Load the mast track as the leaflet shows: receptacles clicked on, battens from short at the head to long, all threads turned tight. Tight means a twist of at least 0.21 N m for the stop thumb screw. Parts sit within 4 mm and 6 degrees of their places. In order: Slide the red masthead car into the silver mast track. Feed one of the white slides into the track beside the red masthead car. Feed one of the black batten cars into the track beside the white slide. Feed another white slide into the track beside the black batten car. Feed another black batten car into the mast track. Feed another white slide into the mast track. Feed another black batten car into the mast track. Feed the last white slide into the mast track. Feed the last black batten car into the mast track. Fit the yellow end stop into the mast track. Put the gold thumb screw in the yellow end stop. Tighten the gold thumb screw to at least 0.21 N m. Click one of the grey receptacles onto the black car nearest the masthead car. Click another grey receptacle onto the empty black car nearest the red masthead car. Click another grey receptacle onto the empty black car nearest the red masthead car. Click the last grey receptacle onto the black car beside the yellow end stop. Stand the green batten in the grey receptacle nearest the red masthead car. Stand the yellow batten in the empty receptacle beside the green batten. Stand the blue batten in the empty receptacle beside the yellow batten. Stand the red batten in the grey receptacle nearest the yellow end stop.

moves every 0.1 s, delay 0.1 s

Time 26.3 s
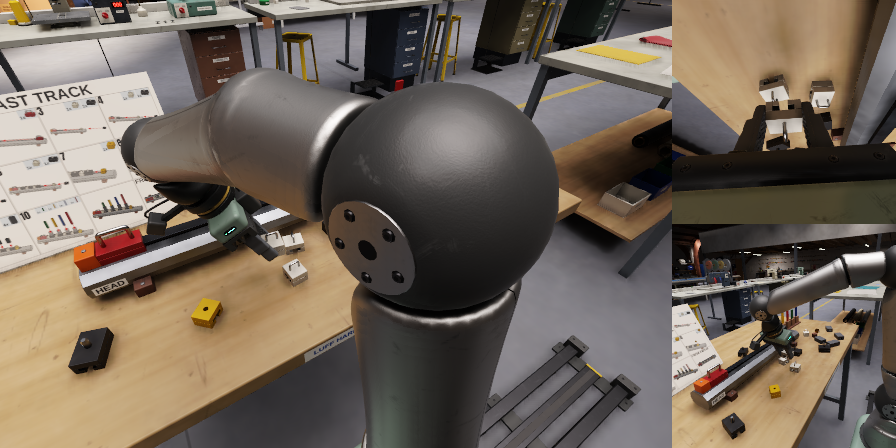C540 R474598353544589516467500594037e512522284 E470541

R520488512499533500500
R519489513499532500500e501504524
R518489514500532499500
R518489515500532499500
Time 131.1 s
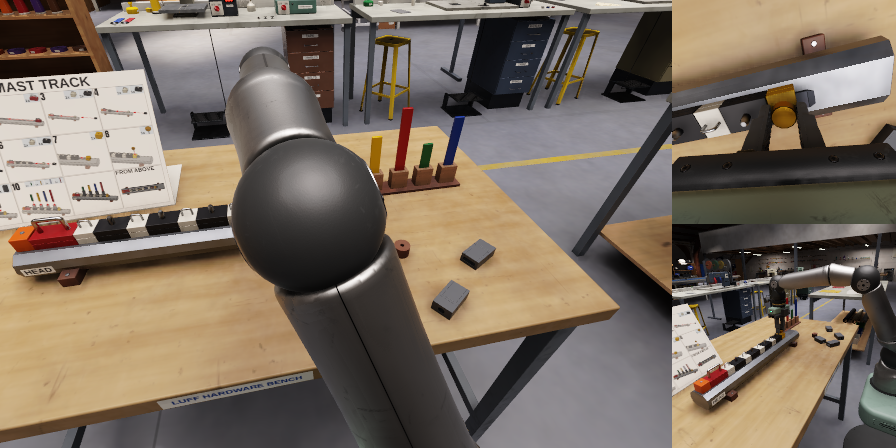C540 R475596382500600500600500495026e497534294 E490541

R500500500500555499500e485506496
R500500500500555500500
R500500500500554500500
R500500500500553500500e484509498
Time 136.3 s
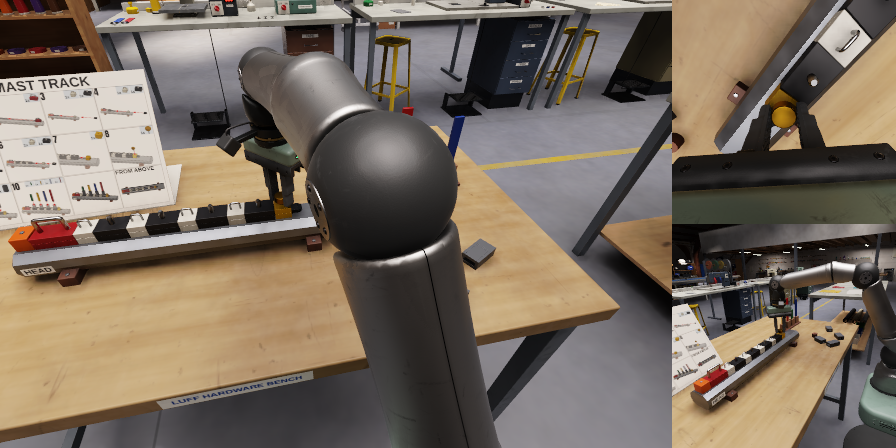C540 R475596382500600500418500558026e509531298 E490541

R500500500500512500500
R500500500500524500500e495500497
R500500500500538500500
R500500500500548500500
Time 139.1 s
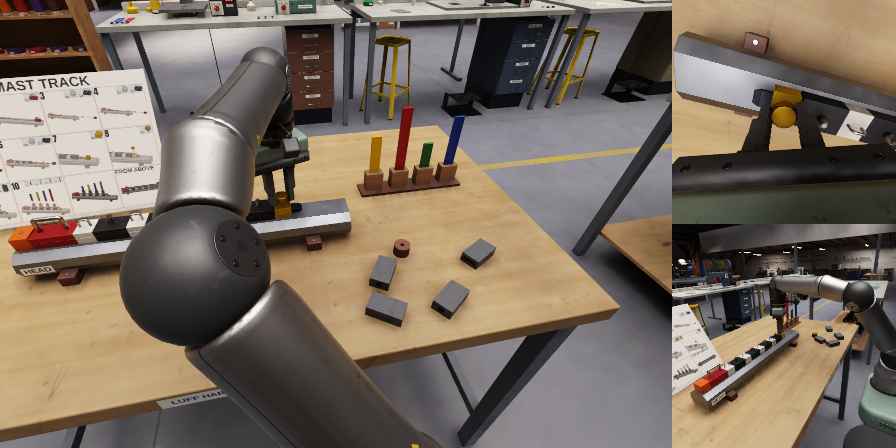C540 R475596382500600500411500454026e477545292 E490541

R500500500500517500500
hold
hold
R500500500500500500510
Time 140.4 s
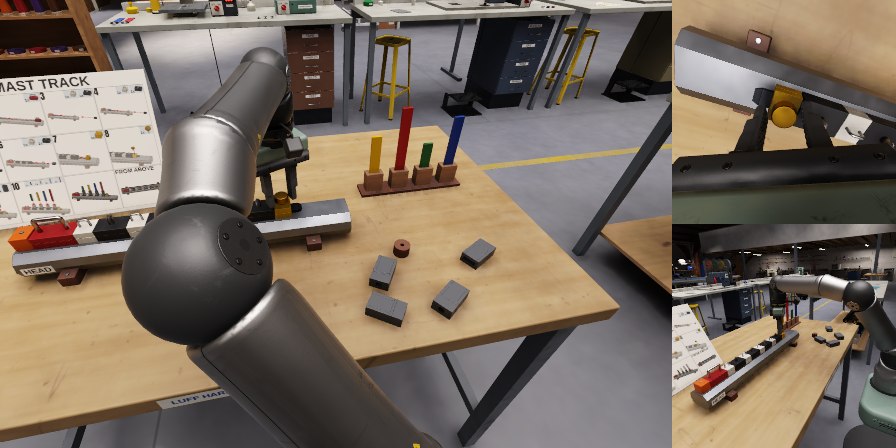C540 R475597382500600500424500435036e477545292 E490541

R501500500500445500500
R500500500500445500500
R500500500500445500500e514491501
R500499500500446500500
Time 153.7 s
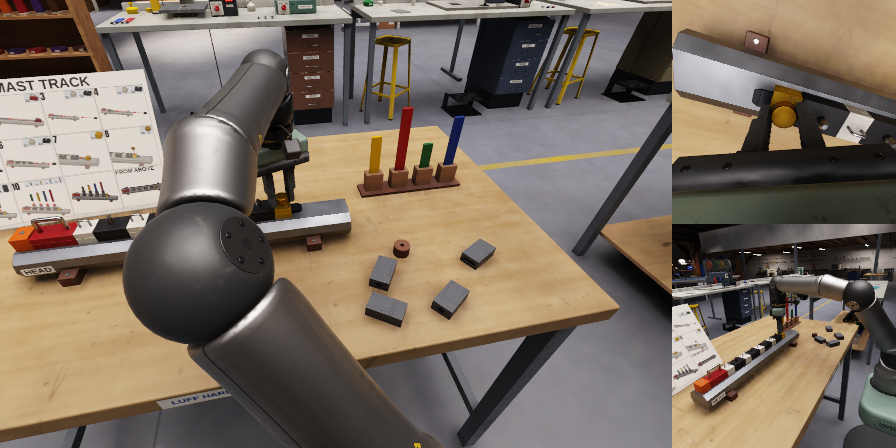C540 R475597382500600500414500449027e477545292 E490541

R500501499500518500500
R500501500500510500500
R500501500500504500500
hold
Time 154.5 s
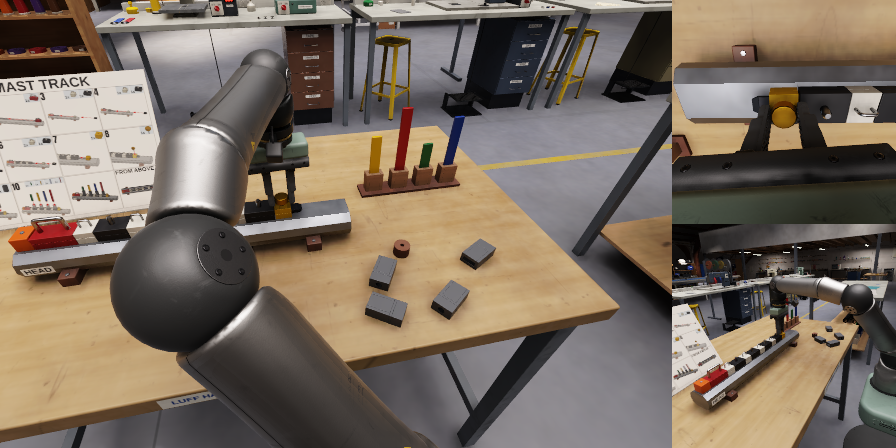C540 R475597382500600500404500473036e474547292 E490541

hold
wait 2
R500493500
R502485499501498500521
R507477497503492501500
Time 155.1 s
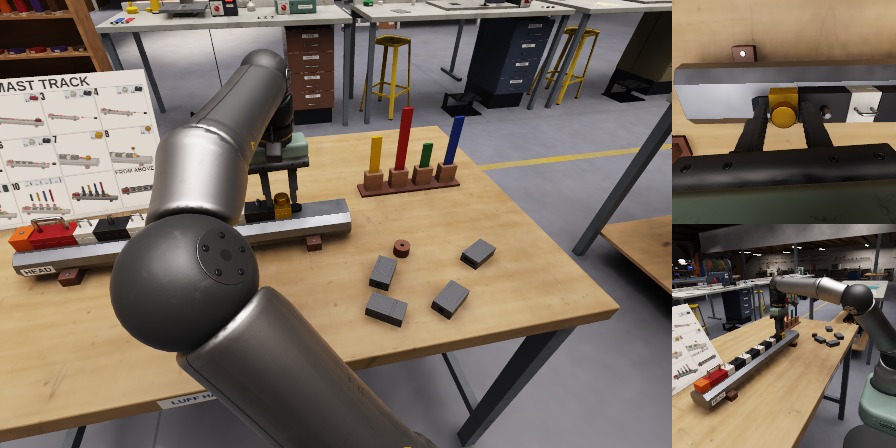C540 R475595382500600500404500474036e475546291 E490541

R512473494505485502500
R522476490507477504500
R530484487509471505500
R535491484510469507500
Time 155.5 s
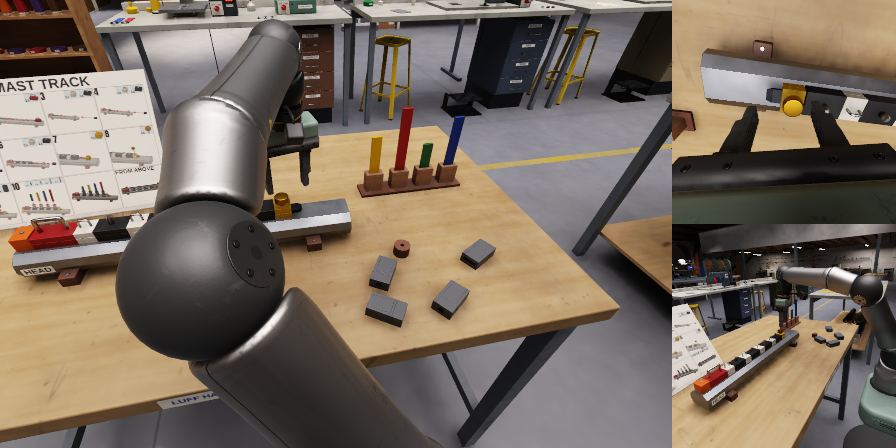C540 R481586379496600507412499453057e483539285 E490541

R536497481509469508500e556469470
R538500480507468509500
R539503479506468509500e561481483
R541506478505468510500e544489489
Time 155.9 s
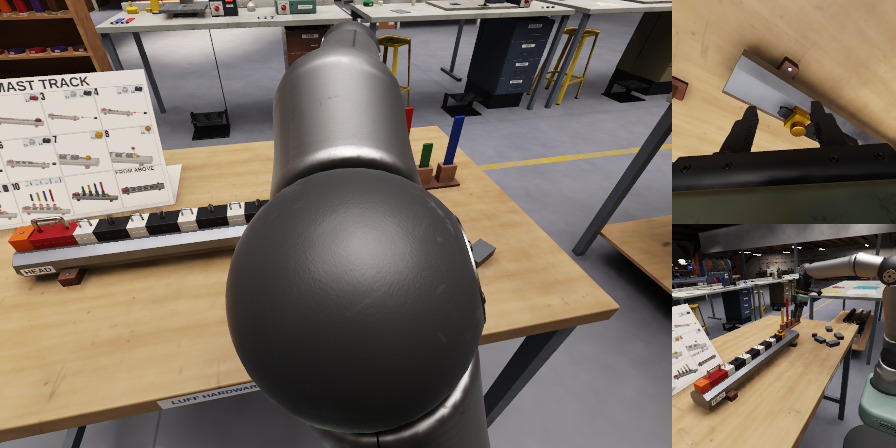C540 R497584371478596514444499417057e508525272 E490541

R539508476504468511500
R541508475502469512500
R543509474501468512500
R543511474499468511500
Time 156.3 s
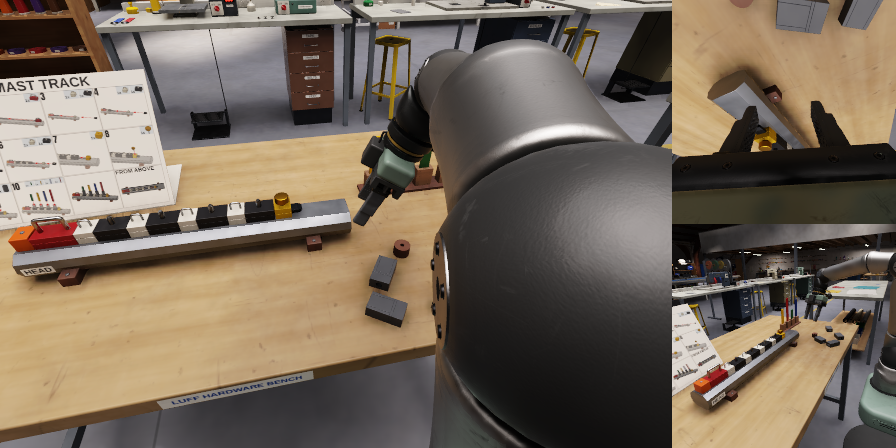C540 R515587361457590505489500401057e524522270 E490541

R544511473498468511500
R544513472496467511500e563507517
R545515473495467511500e563512518
R542518475494470509500
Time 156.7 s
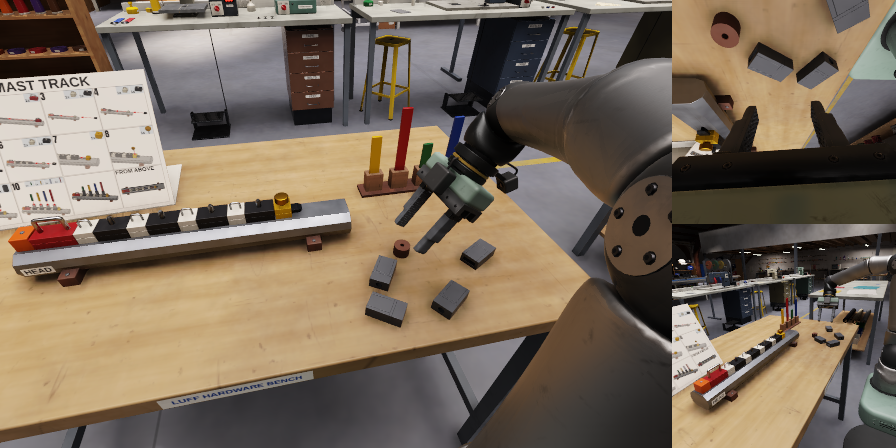C540 R536593347445580474543500410057e555524278 E490541

R538519477494473507500
R528517484496481505500
R518513490497489503500
R508506495
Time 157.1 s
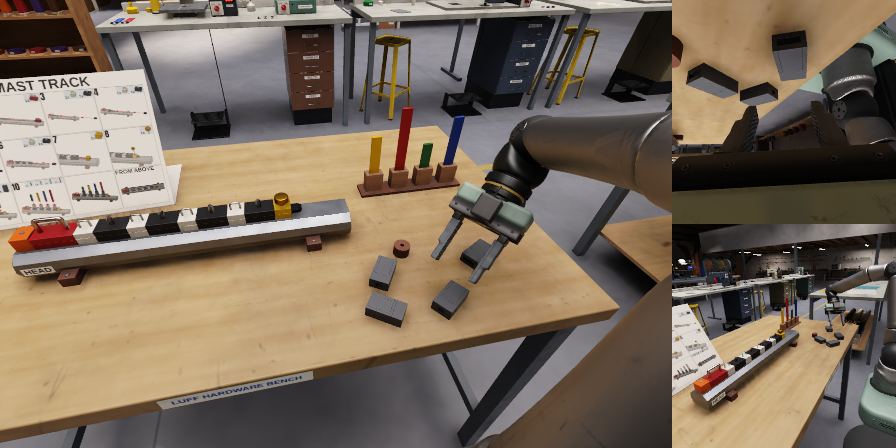C540 R549601339449572452569501428057e569530282 E490541

R503501499500498499500
hold
hold
R500509501
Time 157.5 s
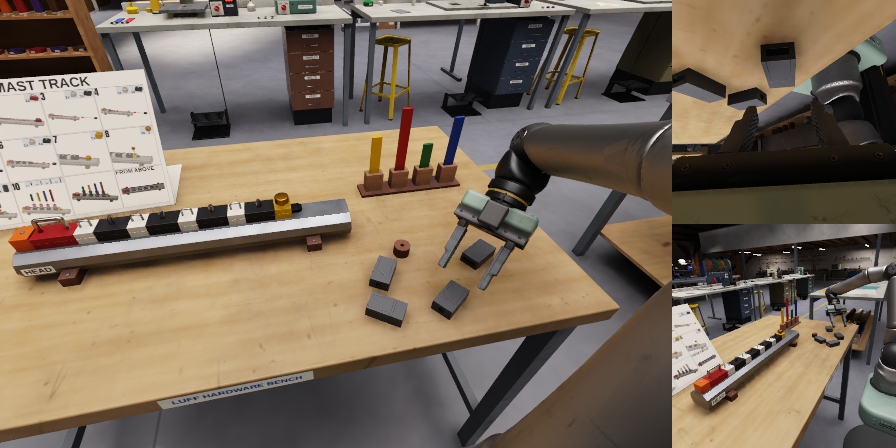C540 R552602338452571449573500431057e571531283 E490541

R499519501
R500527501
R500530500e510508509
R500523500
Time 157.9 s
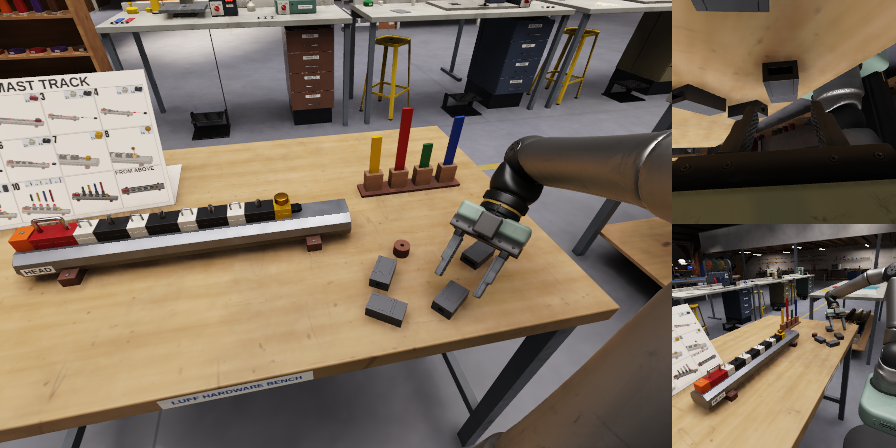C540 R552611338451571449573500431057e576534286 E490541

R499513500
R501506500
R501502500
R500500500
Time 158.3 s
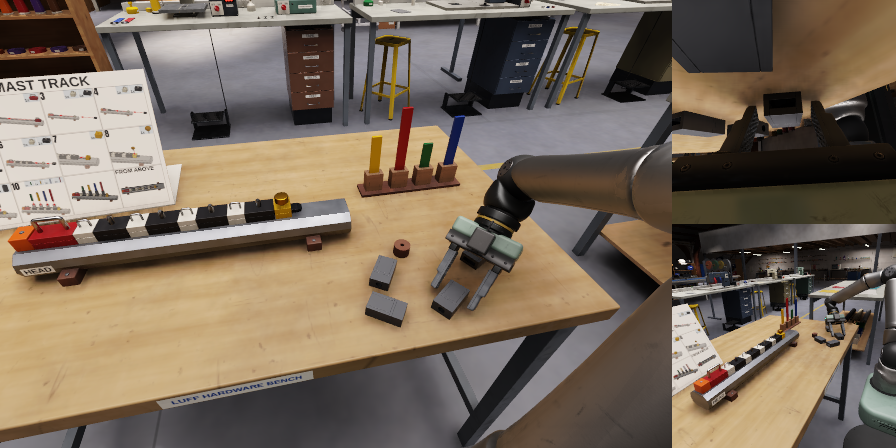C540 R552616338452571449573500431057e577535287 E490541

R500500500500500500460
R500500500500500500460
R500501500500500500460
R500501500500500500490
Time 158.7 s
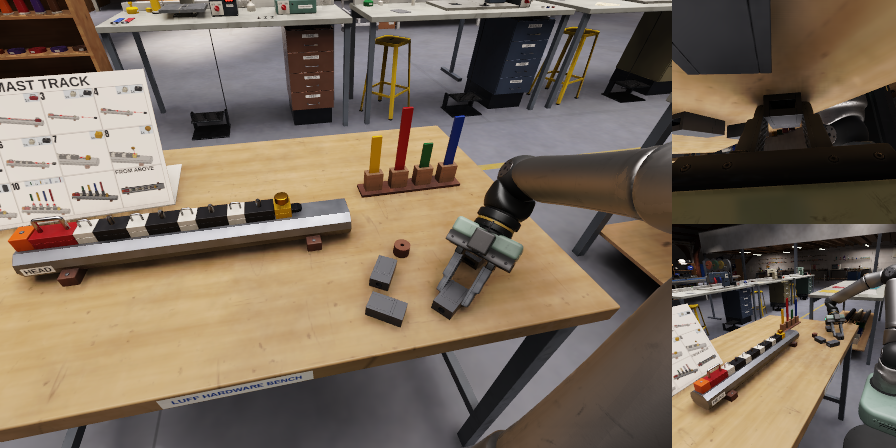C540 R552616338452571449573500431035e577535287 E490541

R500501500500500500490
R500501500500500500490
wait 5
Re509504498
Re516508496
R499500500e515507496
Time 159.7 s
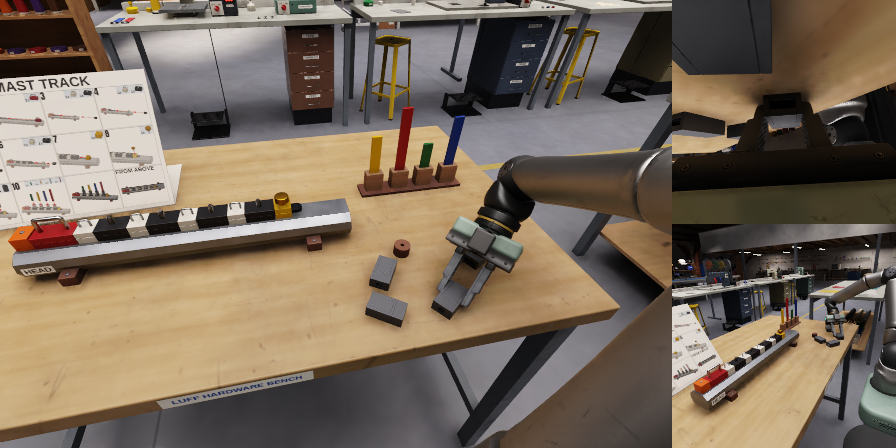C540 R552617338452571449573500431035e579535287 E490541

R498495500501500499500e505501496
R493489501502498498500e492494495
R482482503506495495500
R469478506510492491500
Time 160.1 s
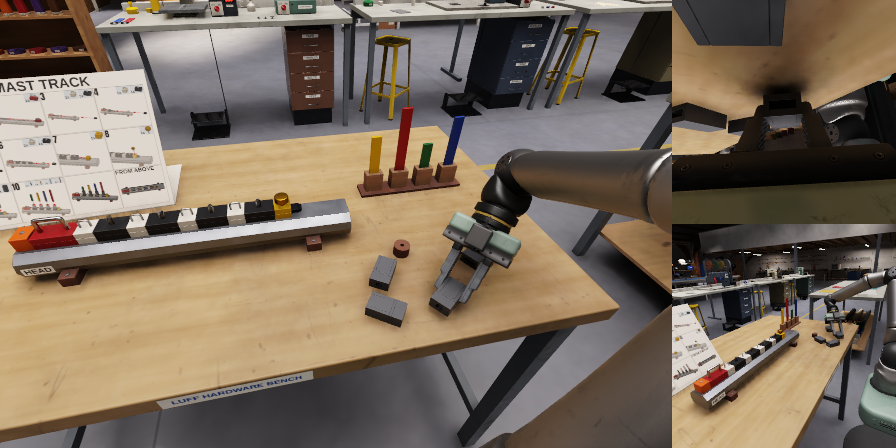C540 R549613339454573450574500433035e581536285 E490541

R457478507514490489500
R449482509515488489500
R444484510516488490500
R443485512516489491500e445485486
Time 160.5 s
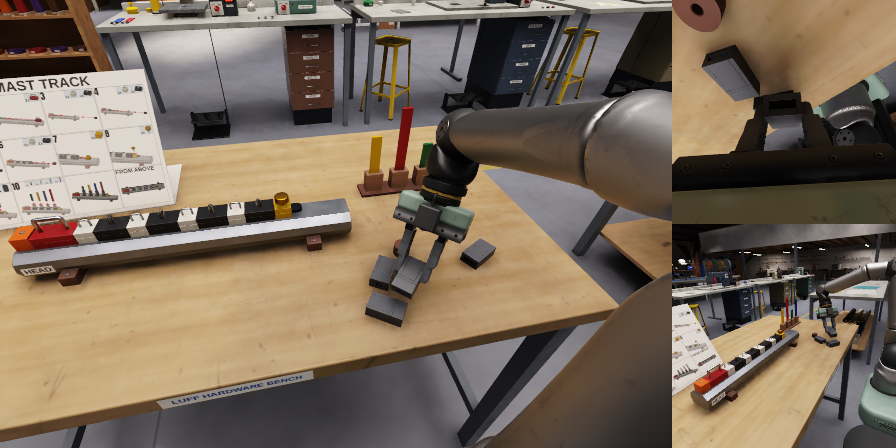C540 R530604342475589461584500446035e561526280 E490541

R444485511516490492500e444489486
R444486511515490493500e445493484
R444488511515490494500e457497488
R443488512515490495500e467499491
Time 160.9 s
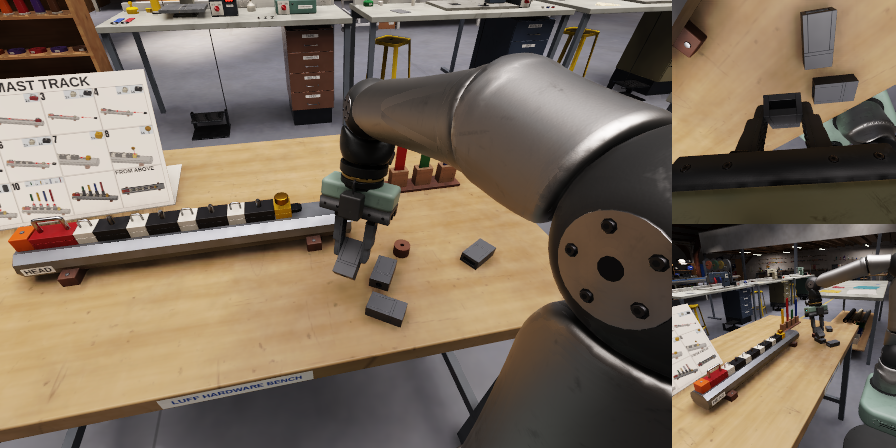C540 R505598347492598481592500460035e537522274 E490541

R444488512515491495500e467501492
R443488512515491495500e464503491
R442488511516490496500e461505489
R442488511516490497500e461507488
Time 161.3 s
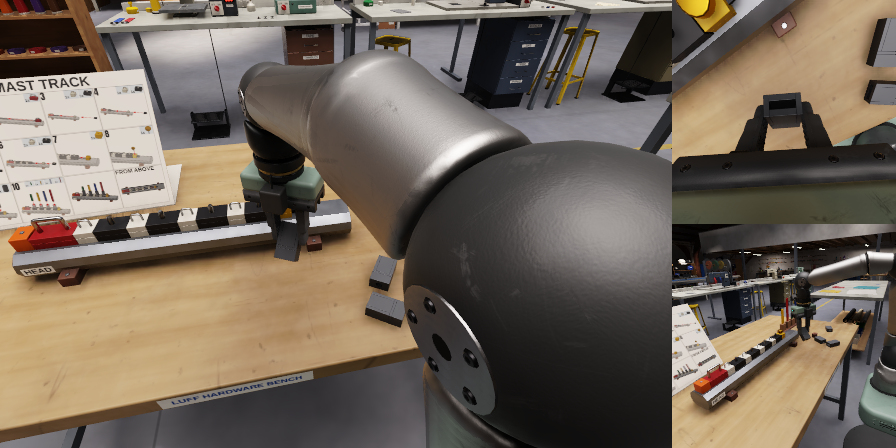C540 R480593352501600503597499474035e520522270 E490541

R442489511516491498500e462509489
R443489512516491498500e463511490
R442489512516490498500e464513491
R441489512516490499500e465514492
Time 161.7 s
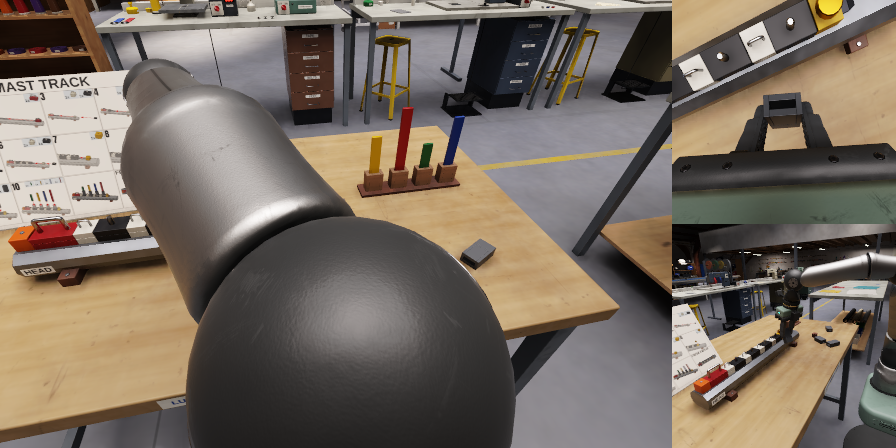C540 R454588357503596527599500488035e502526265 E490541

R440489512517490500500e465516492
R438489512517490501500
R438491512517490501500
R440492512517490501500
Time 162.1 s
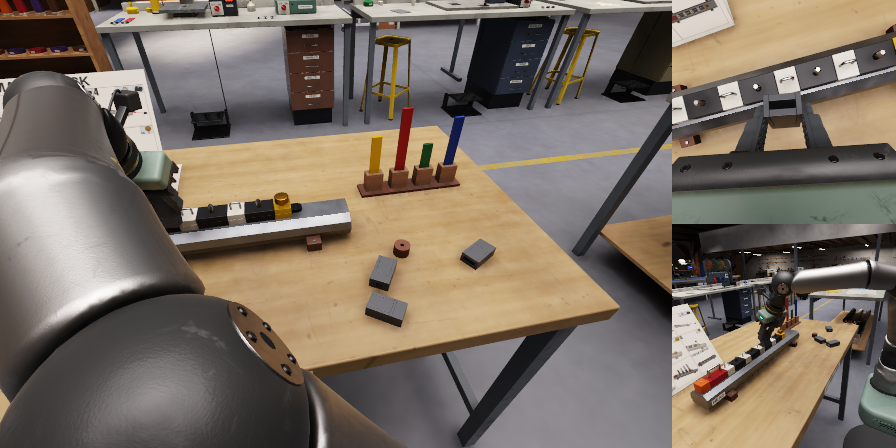C540 R427583362498586550600500504035e486534263 E490541

R442495510516490502500
R448498509515491503500
R463501507510494502500
R478501505506497501500
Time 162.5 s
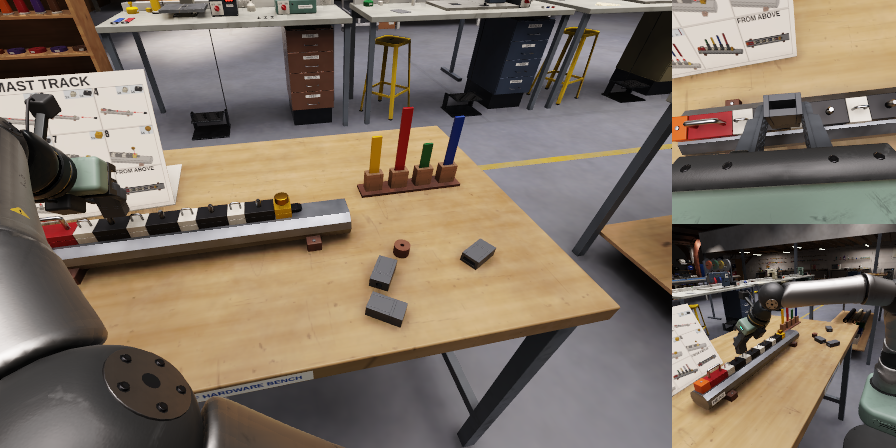C540 R401583367488572568598500518035e472544262 E490541

R491500503
R498500501501499501500
hold
hold
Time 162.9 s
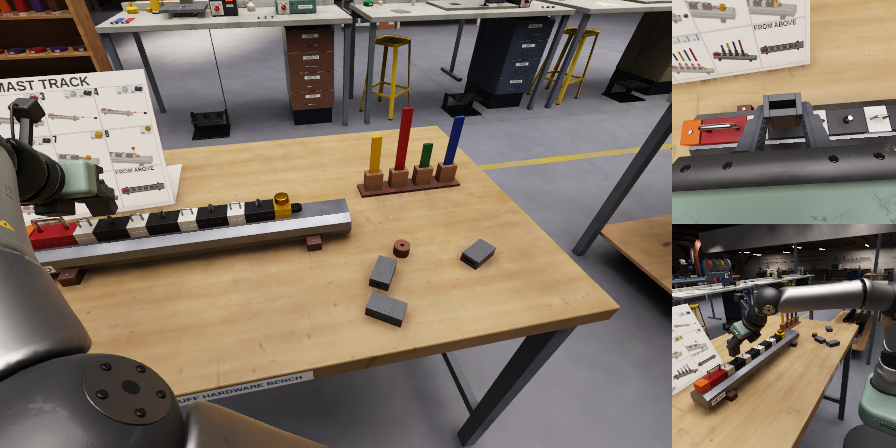C540 R399583367486570570598500519035e470545262 E490541

R500504499
R501507499
R500510499
R500511499
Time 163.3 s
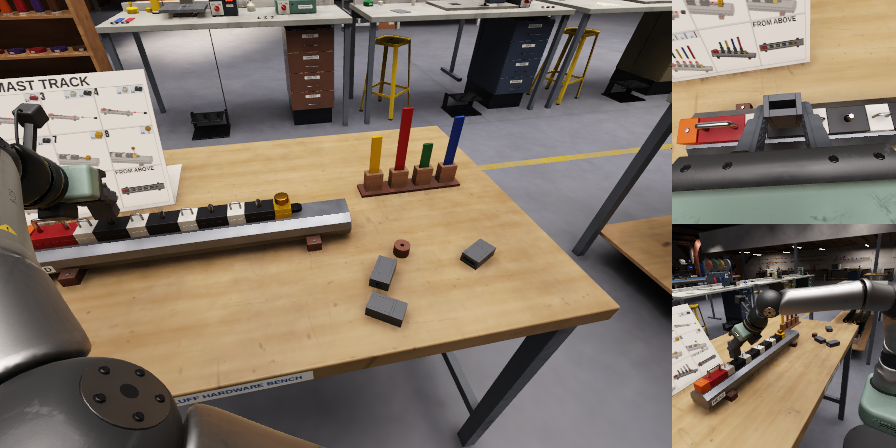C540 R399585367486570570598500519035e470545262 E490541

R500511500
R500510500
R501510500e496504497
R501509500
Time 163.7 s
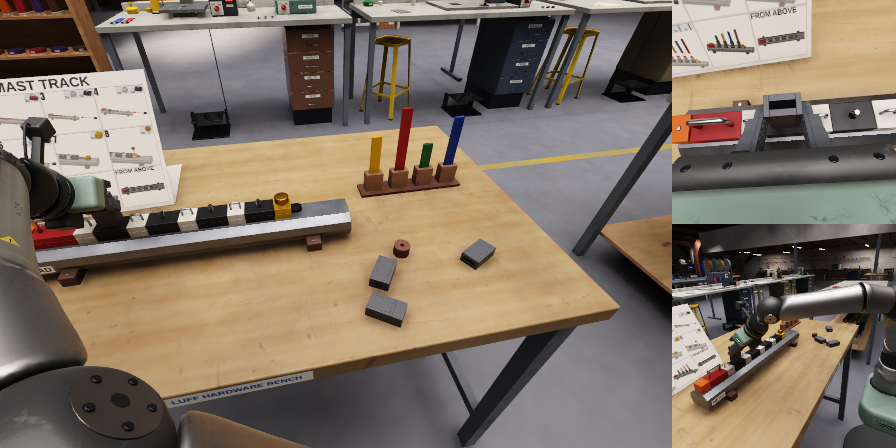C540 R399589367486570570598501520035e469546261 E490541

R500511500
hold
R500507500
R500504500
R500500500
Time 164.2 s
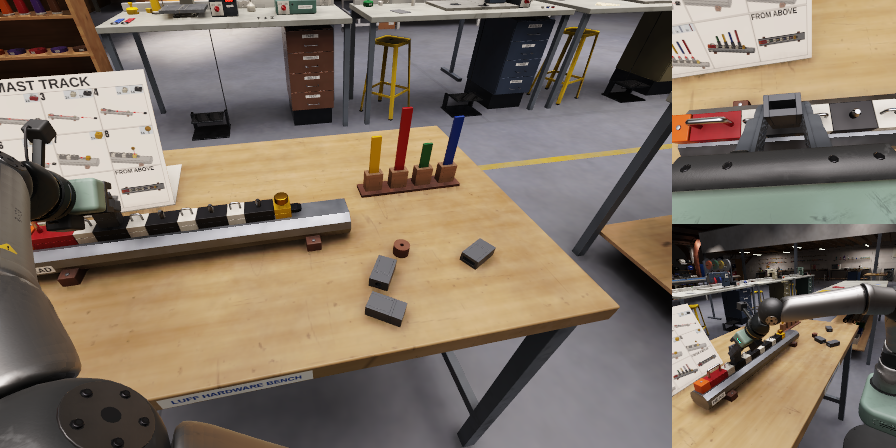C540 R399589367485569571598501520035e469546260 E490541

R501497500
hold
hold
R501497501500501500517
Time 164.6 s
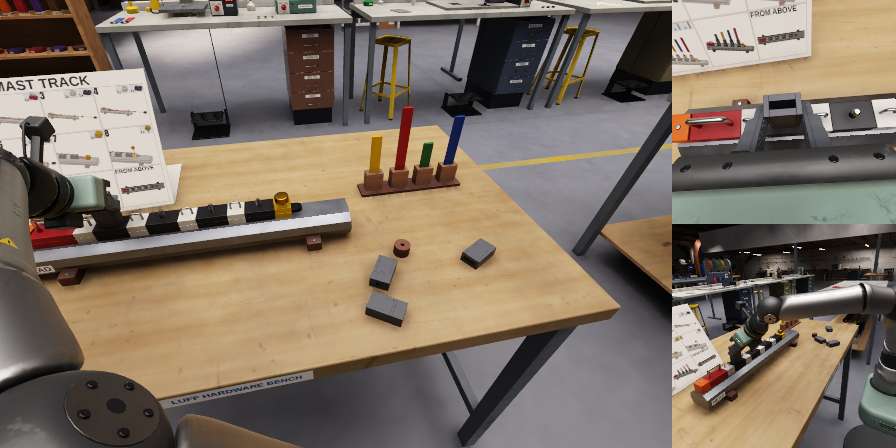C540 R399589367486571569598500520035e469546260 E490541

hold
R500499500500500500500
hold
R500500499
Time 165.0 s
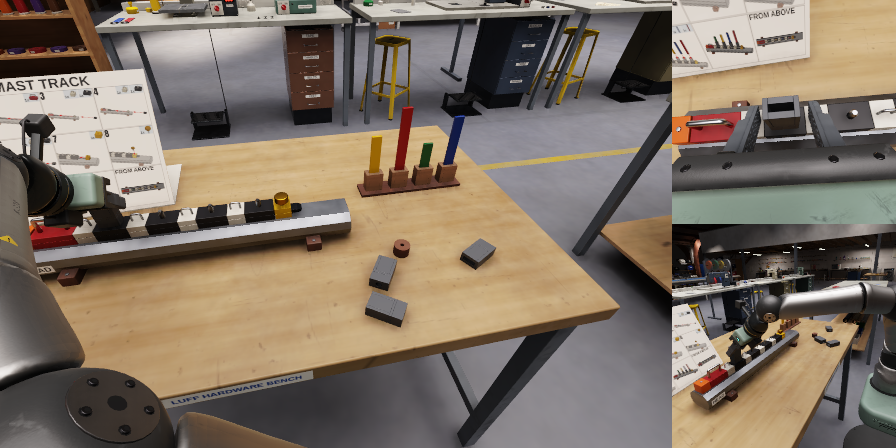C540 R399588367487571569598500519052e469546261 E490541

R501495495
R502489490499499500492
R504480487496497499500
R508475485492495497500
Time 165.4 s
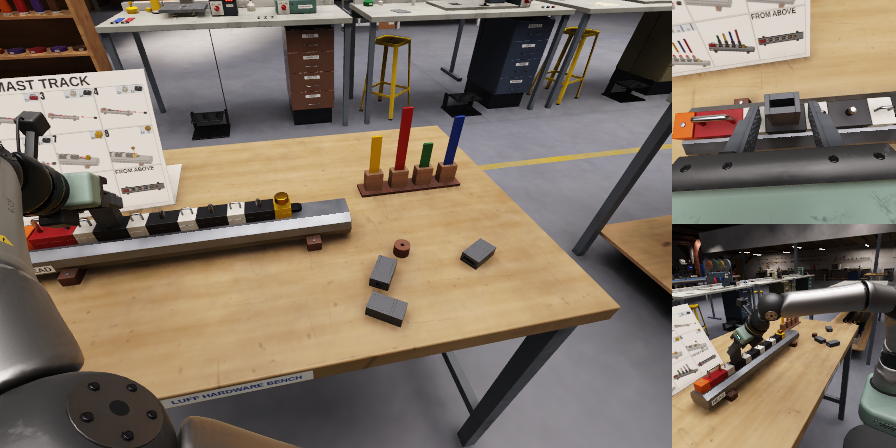C540 R399586365486571569598500520044e471545260 E490541

R515477487484491495500
R523483489477486493500
R533489492474484490500
R538495489474483489500
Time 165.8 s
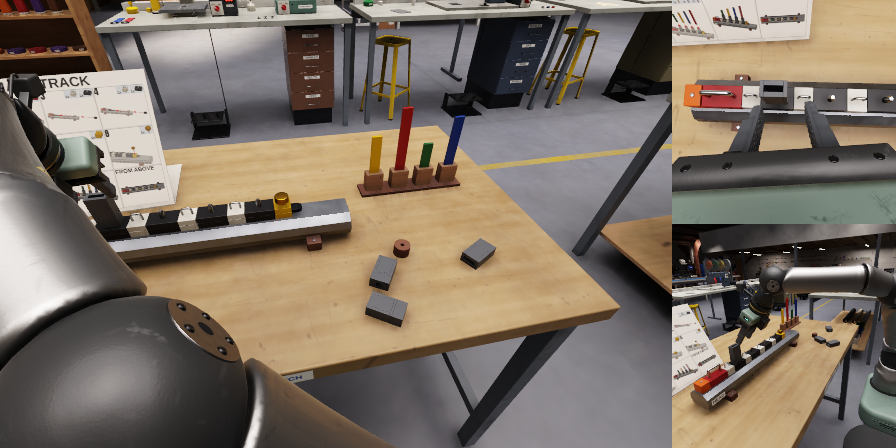C540 R406576359484585549594499533044e480538268 E490541

R543501489475482487500
R548504488476482485500
R553507488476483483500e502503522
R558509488476483482500e500503518
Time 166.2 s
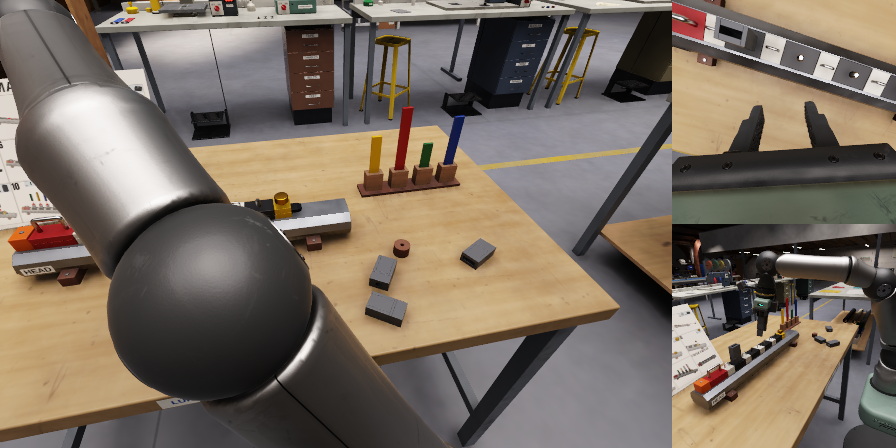C540 R427576354497600507580499560044e486536283 E490541

R561510488478483480500
R565511488480483478500
R566512488482484478500
R566513489484485479500
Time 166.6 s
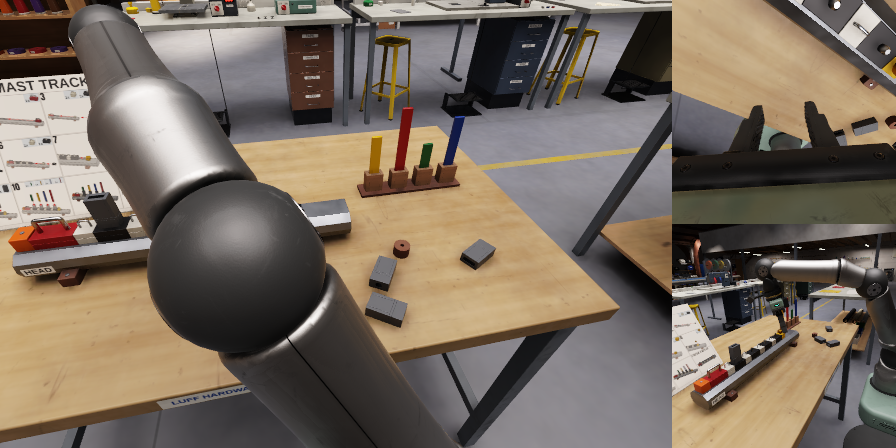C540 R451580349523595482564499577044e488536286 E490541

R564514489487486480500
R563514489489488482500e513491490
R562515490492490485500
R562517490495492488500
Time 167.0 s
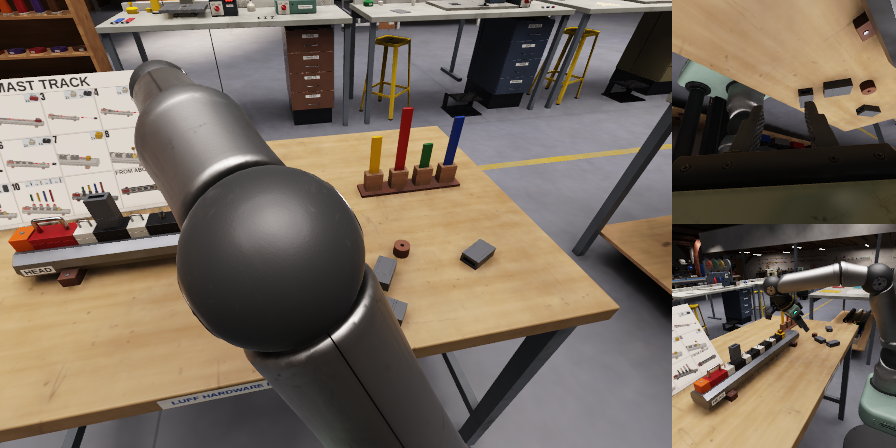C540 R479585344553580471547500588044e494532283 E490541

R561519488497496492500
R558521487498498496500
R554523486
R548522485
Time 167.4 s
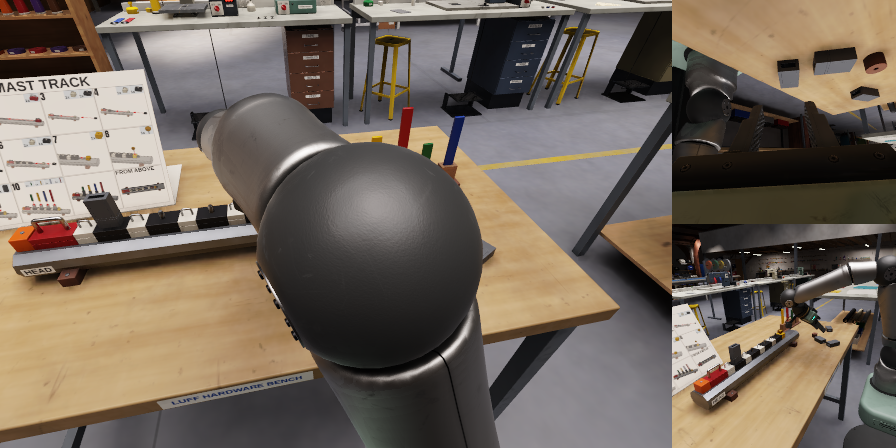C540 R508595338565571471540501592044e511525278 E490541

R536518487
R523513490
R510507495
hold
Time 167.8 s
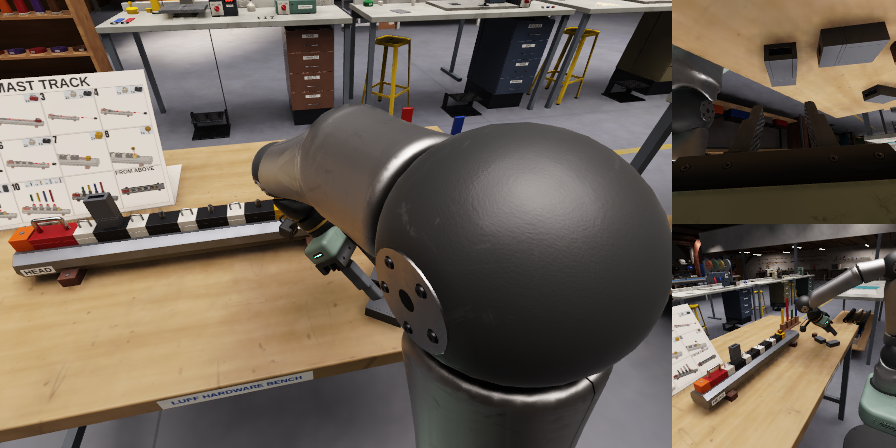C540 R521601333565571471540500592044e519523275 E490541

hold
hold
R500509500503500506500
R499519501505501511500
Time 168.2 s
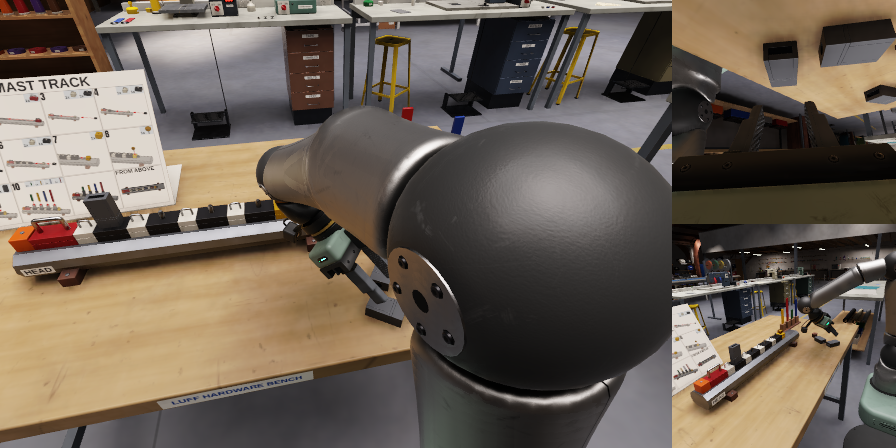C540 R522602333564571472540500592044e519523275 E490541

R500527501505501511500
R499532501504500508500
R500524500503500505500
R499514500
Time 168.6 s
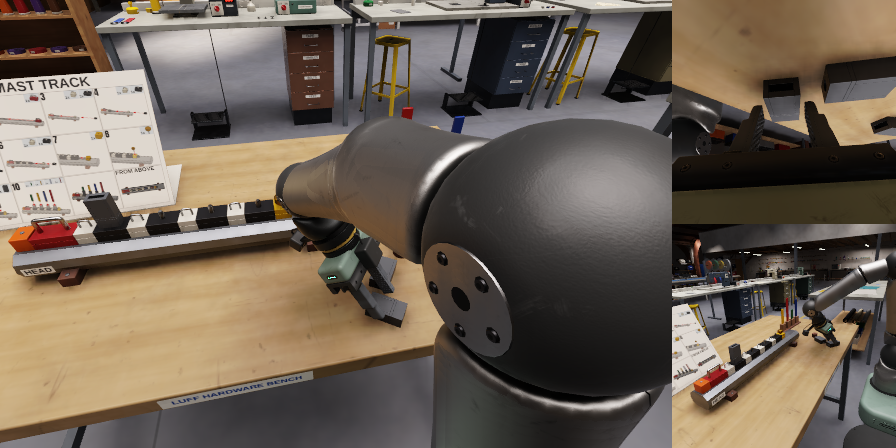C540 R522614333553581477541500591044e523522275 E490541

R500506500
hold
R500500500
R500500500500500500460
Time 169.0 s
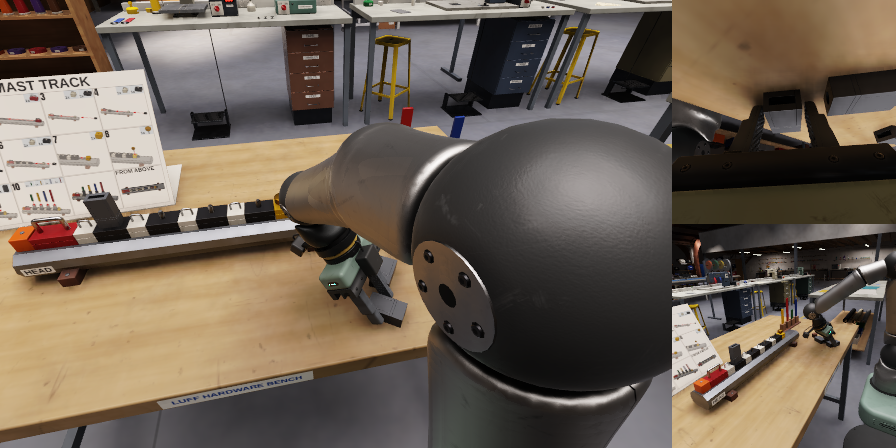C540 R522617333552582477541499591044e522522275 E490541

R500500500500500500460
R500501500500500500465
hold
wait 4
R499495501500501501500
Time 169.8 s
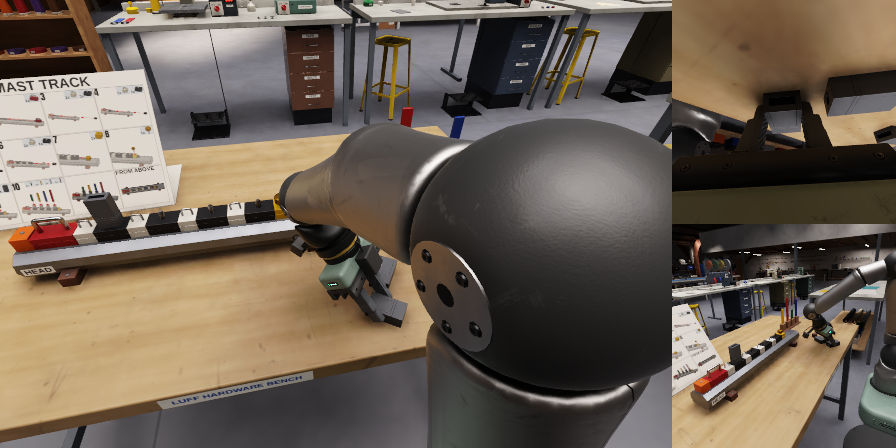C540 R522617333552582477541499591035e522522275 E490541

R495489502501502503500
R482481505505506509500
R468475509508510515500
R456474514511513519500
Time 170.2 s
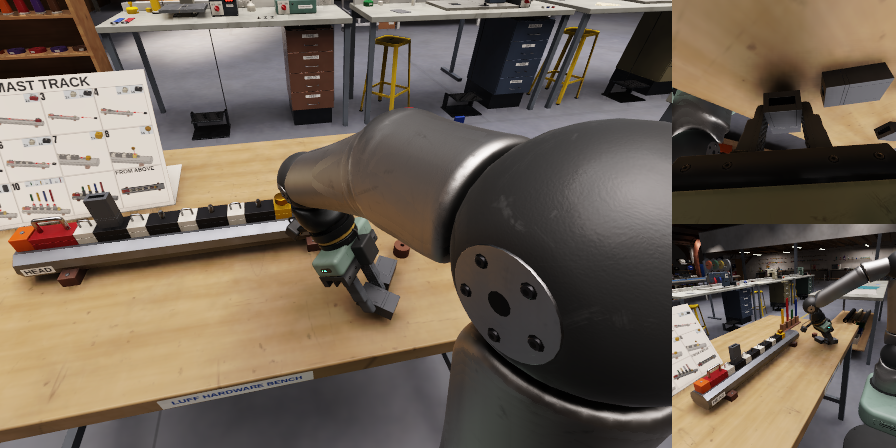C540 R516611335542588479547499588035e526522274 E490541

R446476518514516522500
R441478520516516522500
R440479521517515520500
R440480521517515519500
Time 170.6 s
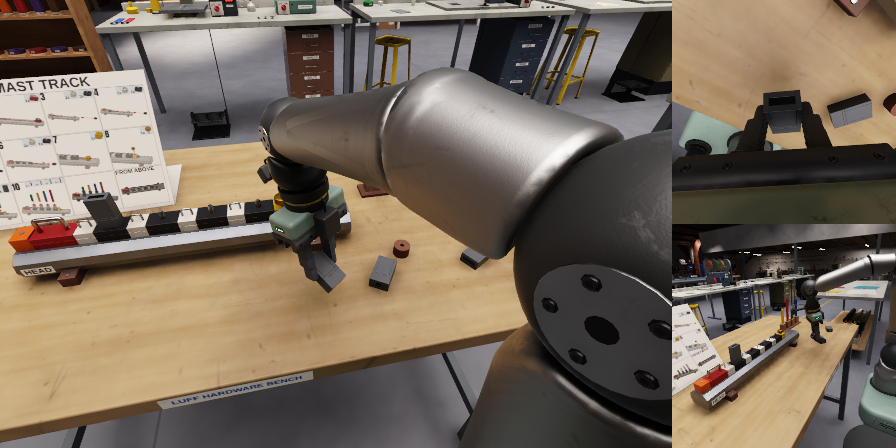C540 R493600343510599493566499575035e531521271 E490541

R440481522518515518500
R439481524520515517500
R438482525521515516500
R439482524522515515500
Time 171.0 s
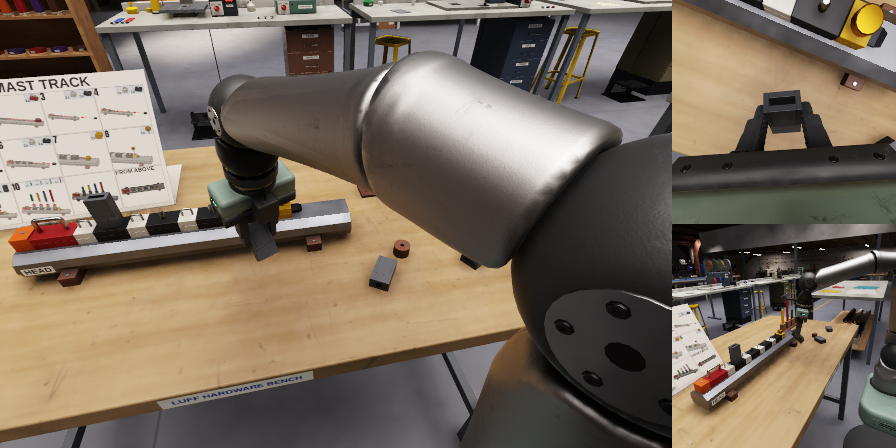C540 R463591354484595526583499555035e530521270 E490541

R441483524523515513500
R443484524523515512500
R444486524523514511500e462506499
R446491522524514509500
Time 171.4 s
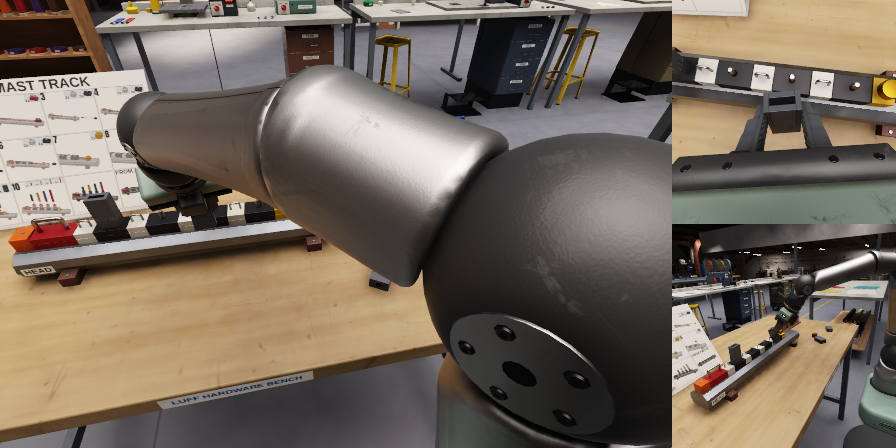C540 R441584364478580556593500537035e522522271 E490541

R448494519523513507500
R462498515517509505500
R476501509511505503500
R490502505
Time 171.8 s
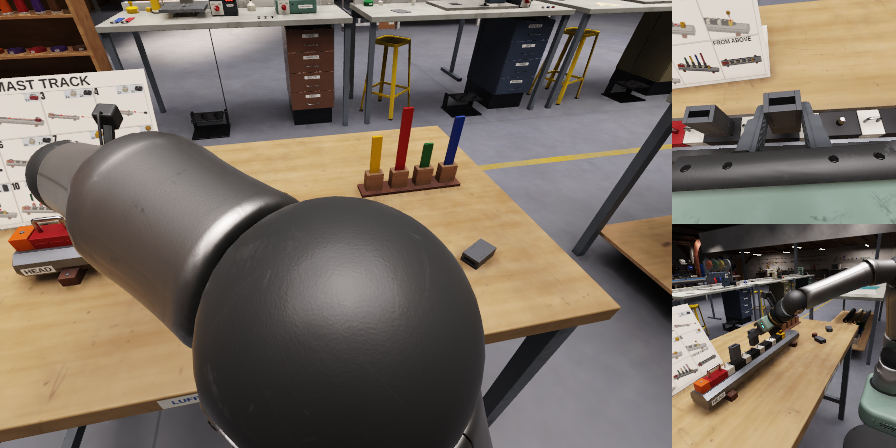C540 R422582371483559579598500521035e502527269 E490541

R496502502502501500500
hold
hold
R501503500
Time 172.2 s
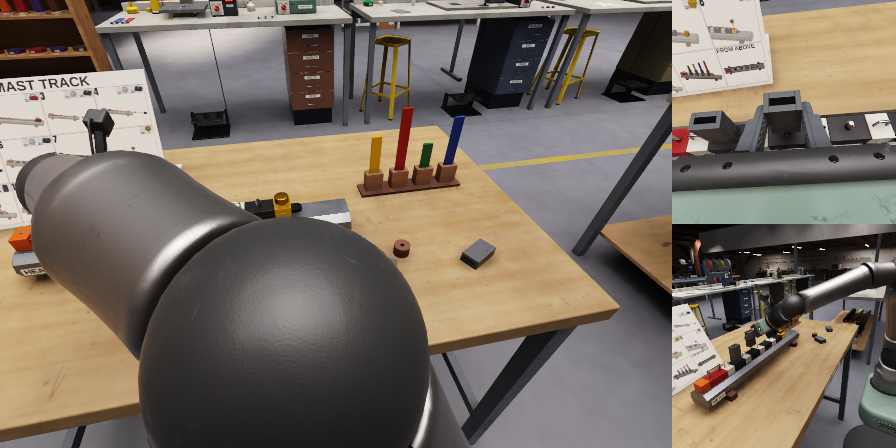C540 R420582372484557581598500519035e497528268 E490541

R501507499499500500500
R500510499
R500512500
R500512500
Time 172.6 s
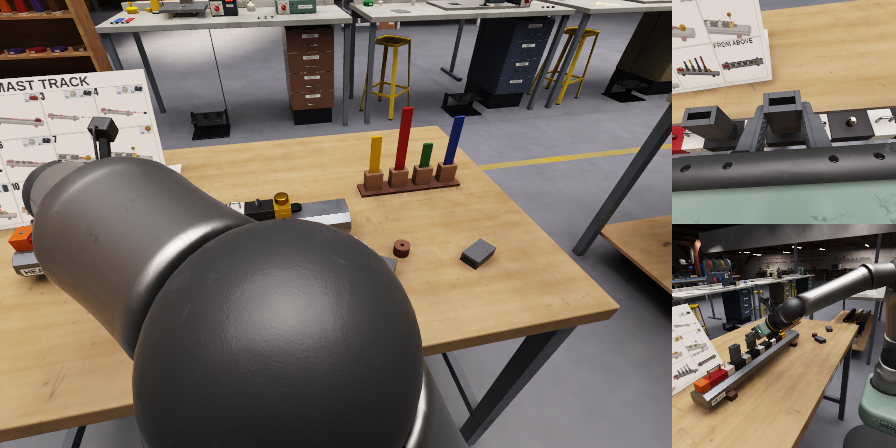C540 R421586372484557580598500519035e496529268 E490541

R500511500
R500510500
R500510500
R500512500
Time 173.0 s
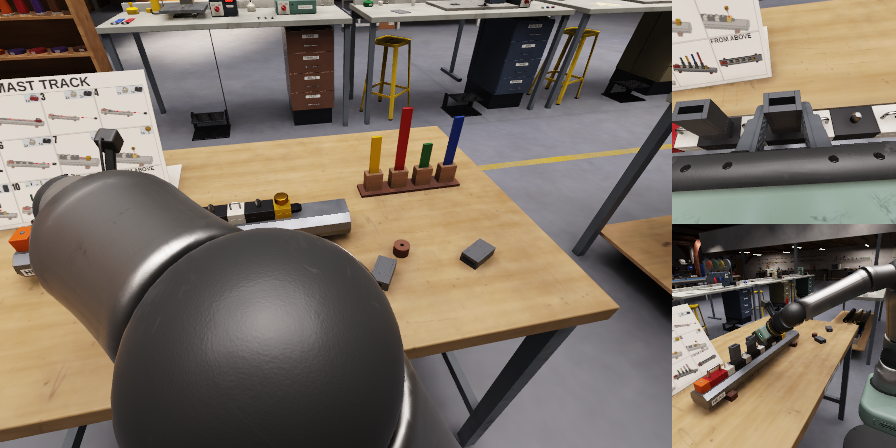C540 R420589372484556581598501519035e495529268 E490541

hold
R500509500
R500505501
R500502500
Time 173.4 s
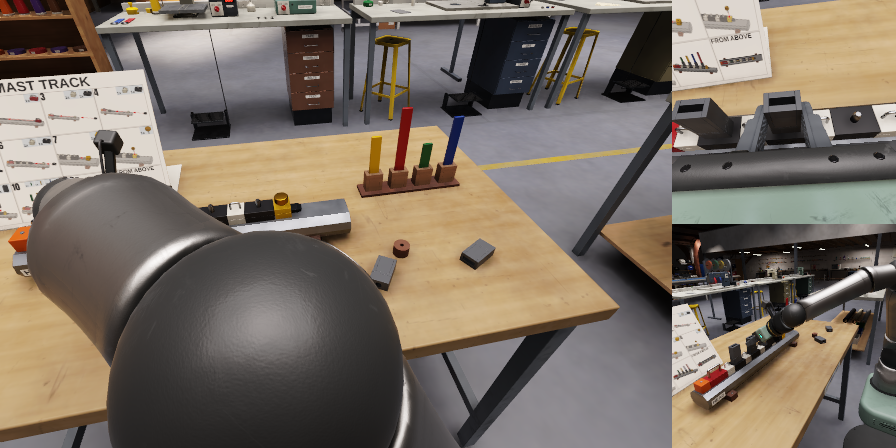C540 R420589372484556581598501519035e495529267 E490541

R500499500
R500498500
hold
hold
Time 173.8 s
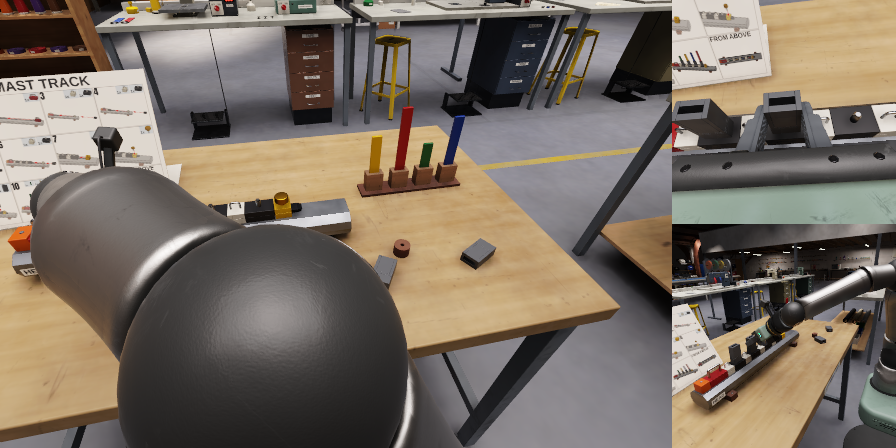C540 R421588372484558580598500519035e496529268 E490541

R500499500500500500517
hold
R500499500
hold
